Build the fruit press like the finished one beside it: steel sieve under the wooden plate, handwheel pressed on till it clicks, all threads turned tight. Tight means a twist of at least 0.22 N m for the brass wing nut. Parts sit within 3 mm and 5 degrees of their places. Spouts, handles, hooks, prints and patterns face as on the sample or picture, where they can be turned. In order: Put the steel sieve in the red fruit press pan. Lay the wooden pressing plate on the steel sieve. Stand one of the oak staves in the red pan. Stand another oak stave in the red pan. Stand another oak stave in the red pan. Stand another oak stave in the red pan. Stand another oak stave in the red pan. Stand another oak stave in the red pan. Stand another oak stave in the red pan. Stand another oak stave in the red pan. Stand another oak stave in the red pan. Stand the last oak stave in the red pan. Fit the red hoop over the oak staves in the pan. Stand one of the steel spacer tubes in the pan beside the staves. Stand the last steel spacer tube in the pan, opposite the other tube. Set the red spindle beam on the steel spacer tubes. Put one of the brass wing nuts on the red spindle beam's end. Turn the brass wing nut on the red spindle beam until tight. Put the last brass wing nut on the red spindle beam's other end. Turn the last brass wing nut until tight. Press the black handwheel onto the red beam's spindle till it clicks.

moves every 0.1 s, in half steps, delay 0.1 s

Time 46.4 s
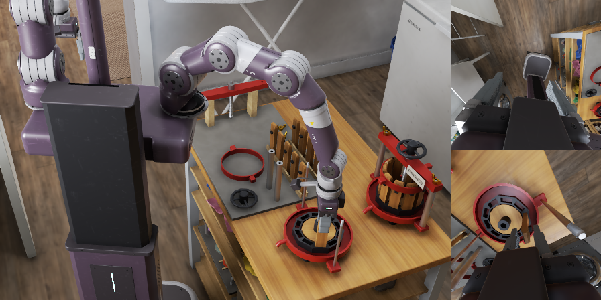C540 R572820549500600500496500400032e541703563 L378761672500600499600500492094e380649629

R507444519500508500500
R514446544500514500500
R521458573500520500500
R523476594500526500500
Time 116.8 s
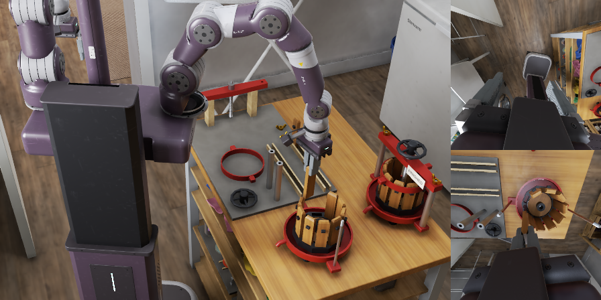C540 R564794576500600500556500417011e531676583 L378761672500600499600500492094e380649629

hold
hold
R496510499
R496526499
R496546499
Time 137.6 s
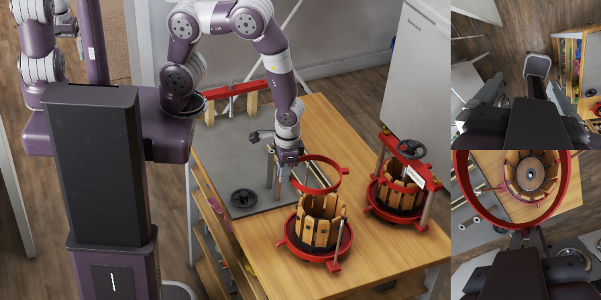C540 R546796567499600501515501401018e519673578 L378761672500600499600500492094e380649630

R531560444499482498500
R519550470497488495500
R507532490497492495500
hold
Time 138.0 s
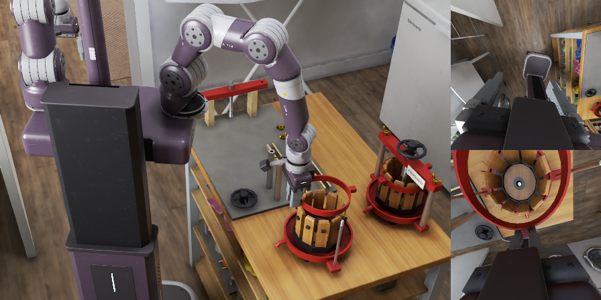C540 R551807557499600500527501404018e527685569 L379761671500600499600500492094e380649630

hold
hold
R500498500
R500506500
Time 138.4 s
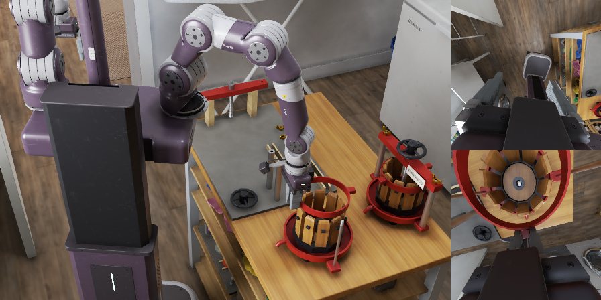C540 R551808557499600500528500404018e527686569 L378761672500600499600500492094e380649630

R499520502
R499530504
R499532504
R499530502501498498500
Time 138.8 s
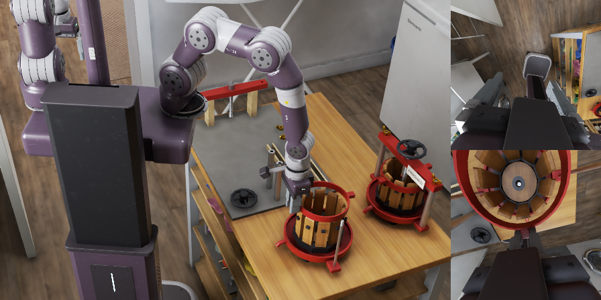C540 R551814558499600500528500404018e529690568 L378761672500600499600500492094e380649630

R499528502
R500526500501500498500
R498524501
R498516501
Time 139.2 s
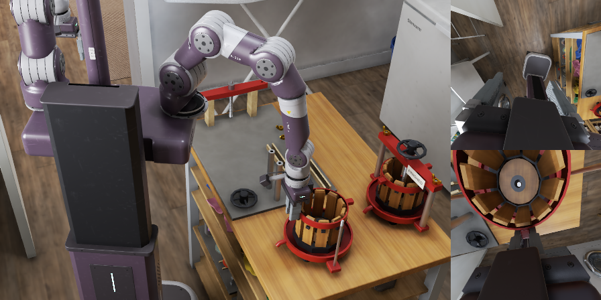C540 R552820558498600500528500404018e532696567 L378761672500600499600500492094e380649630

hold
R498500499
hold
hold
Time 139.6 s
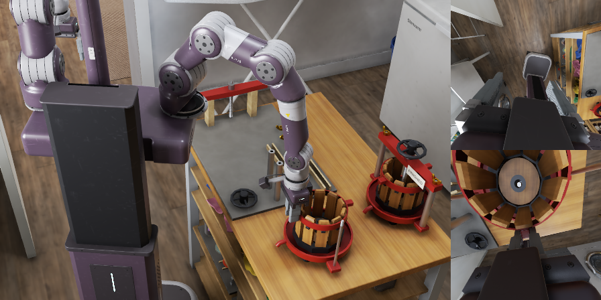C540 R551822558499600500528501404018e532698567 L378761672500600499600500492094e380649630

hold
R498500499
R497500497
hold
R498500499499500502523
hold
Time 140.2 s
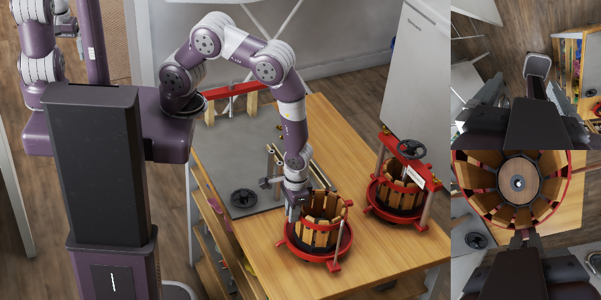C540 R551822558499600500528501404018e532698567 L378761672500600499600500492094e380649630

R498500499
hold
R498496501
R498482501
R498464501
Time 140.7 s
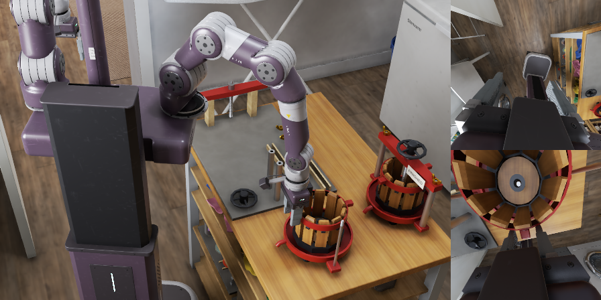C540 R551822558499600500528501404041e532698567 L378761672500600499600500492094e380649630

R491444510501492498500
R483434524500484500500
R473444551500476500500
R467462572500468500500
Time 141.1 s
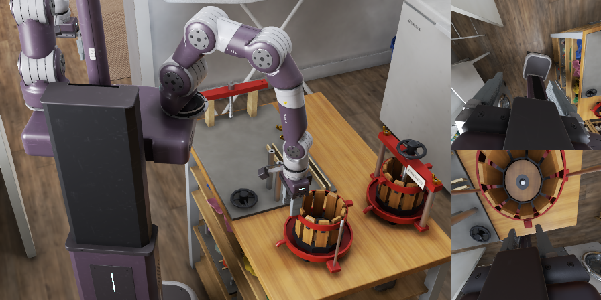C540 R550812560499600500533500406041e529689570 L378761672500600499600500492094e380649630

R470480577500462500500
R477492574500462500500
R484498570502462501500
R486502569502462501500
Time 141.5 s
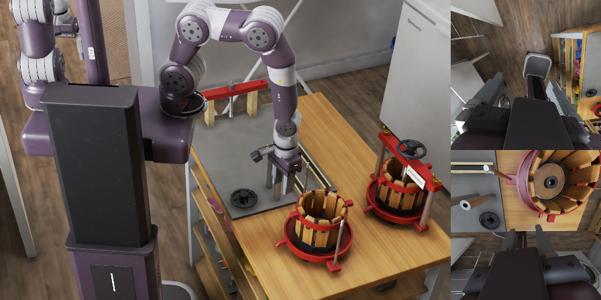C540 R544806575500600499556499417041e526682580 L378761672500600499600500492094e380649630

R492504571502462501500
R496504578502462501500
R504506588502462499500
R511506591501466498500
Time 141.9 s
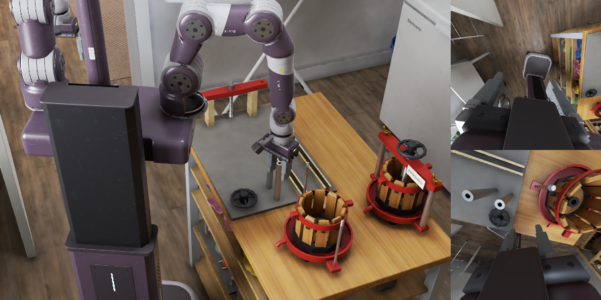C540 R543807590499600500576500436041e527682591 L378761672500600499600500492094e380649629

R512504574501474498500
R510502551502484501500
R505502526
hold
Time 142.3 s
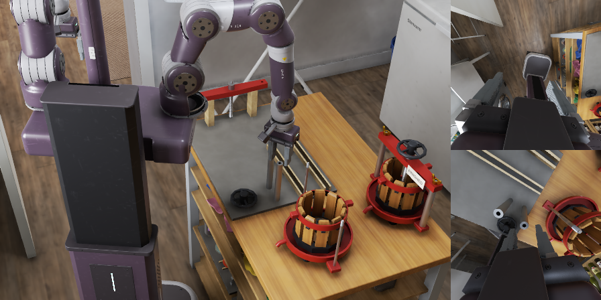C540 R545808605500600500587500451041e528683602 L378761672500600499600500492094e380649630

hold
R498498499501500498500
hold
hold
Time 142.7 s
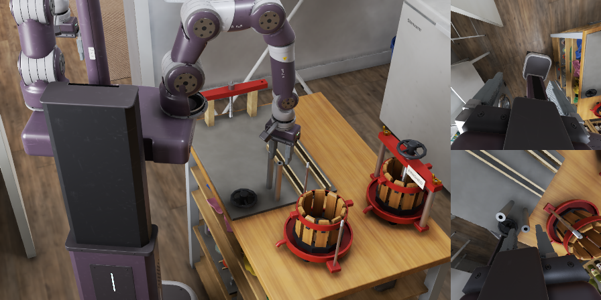C540 R546809606500600500588500452041e528683603 L378761672500600499600500492094e380649630

R496510499e498512499 Le499500502
R497524497
R499538498
R499548498
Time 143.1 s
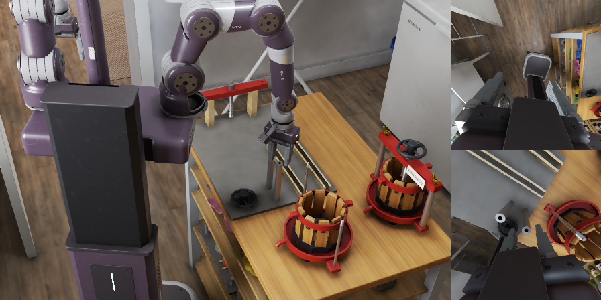C540 R545811606500600500588500452041e528686603 L378761672500600499600500492094e380648630

R498542499
R498530499500500500490
R498514499
R496504499
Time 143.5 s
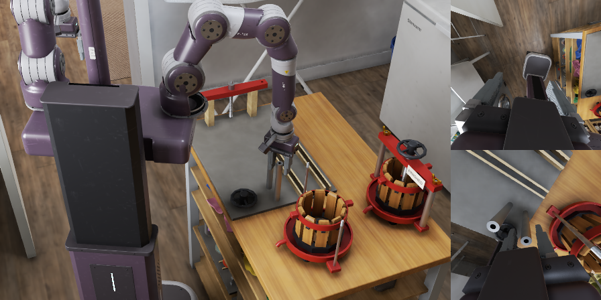C540 R545820606500600500588500452030e532694603 L378761672500600499600500492094e380648630

hold
hold
R501498498500500500469
hold
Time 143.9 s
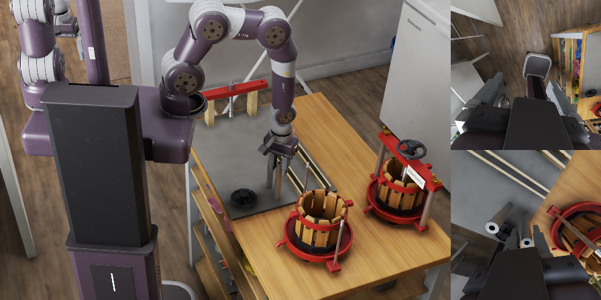C540 R545821606500600500588500452031e533695603 L378761672500600499600500492094e380648630

hold
hold
R498496499
R498486499
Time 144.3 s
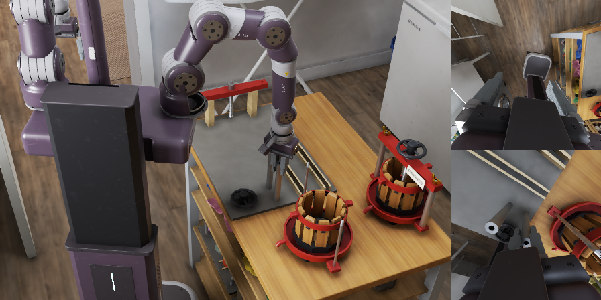C540 R545821606500600500588500452020e533695603 L378761672500600499600500492094e380648630

R498470499
R499446498
R498424493
R502410478
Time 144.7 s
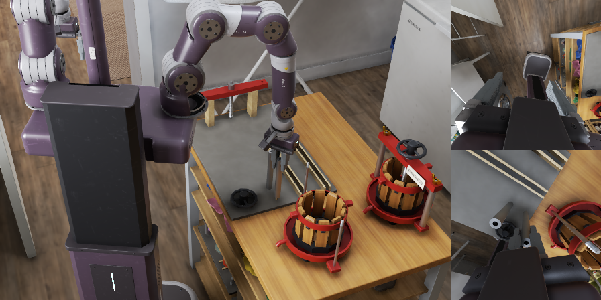C540 R545815606500600500588500452020e530689603 L379761672500600499600500492094e380648630

R507406460
R513412441
R517420428
R523430419
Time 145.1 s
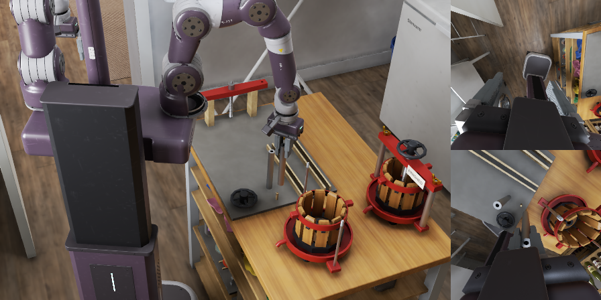C540 R547796598500600500588500452020e522674596 L378761672500600499600500492094e380648630

R527438414
R532444411
R536448410
R542450410
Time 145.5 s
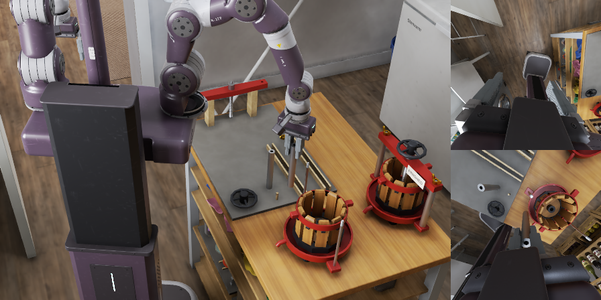C540 R553783581500600501588501452020e516666587 L378761672500600499600500492094e380648630

R544454411
R548458412
R554460414
R558462415
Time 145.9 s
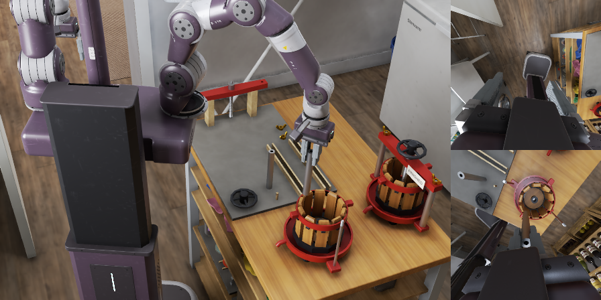C540 R562774563500600501588501452020e518666578 L378761672500600499600500492094e380648630

R561464418
R562466422
R560468430
R546476449
